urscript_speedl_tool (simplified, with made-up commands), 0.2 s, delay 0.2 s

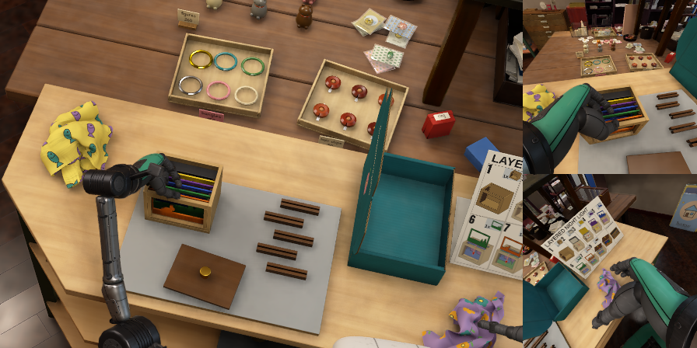R 576 1395 613, -39 65 65, 92 31 24, 96, tips 15 -12 123, 21 106 124, 4 106 125, -13 107 122, -28 104 102. L -46 1549 963, 58 81 -7, -9 -2 -100, 6, tips 17 -31 124, 15 -61 125, 7 -44 70, -10 -40 62, -22 -41 55. Base. Camera 1694, 7 84 54, 100 -9 0

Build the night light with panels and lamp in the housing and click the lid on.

right: speedl(in_tool([0.000, 0.000, 0.000, 0.00, 0.00, 0.00]), a=5)
right: rq_move(0)
right: set_thumb([0.000, 0.000, 0.000])
right: set_index([0.000, 0.000, 0.000])
right: set_middle([0.000, 0.000, 0.000])
right: set_ring([0.000, 0.000, 0.000])
right: set_little([0.000, 0.000, 0.000])
left: speedl(in_tool([0.056, 0.010, -0.070, 0.02, 0.05, 0.00]), a=5)
left: rq_move(213)
left: set_thumb([0.008, 0.006, 0.005])
left: set_index([0.002, -0.033, 0.000])
left: set_middle([0.000, -0.002, 0.005])
left: set_ring([0.000, 0.000, 0.006])
left: set_little([0.000, 0.000, 0.000])
set_base([0.000, 0.000, 0.00])
